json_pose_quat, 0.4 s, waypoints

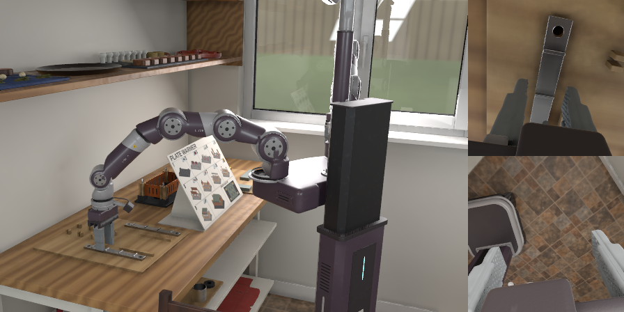R 304 -450 236, 0 0 -100, 0 -100 0, 94. L 324 646 37, 0 0 -100, 49 -87 0, 39. Base. Camera -1036 1249 717, 74 -62 -26, -63 -77 2
{"right": {"position": [0.304, -0.450, 0.236], "rotation": [0.000, -1.000, 0.000, 0.001], "gripper": 0.094}, "left": {"position": [0.324, 0.646, 0.037], "rotation": [0.000, 0.968, 0.252, -0.002], "gripper": 0.039}, "base": [0.000, 0.000, 0.000]}

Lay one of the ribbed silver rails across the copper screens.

{"right": {"rotation": [0.000, -1.000, 0.000, 0.000]}, "left": {"position": [0.324, 0.646, 0.023], "rotation": [-0.002, 0.968, 0.253, -0.001]}}
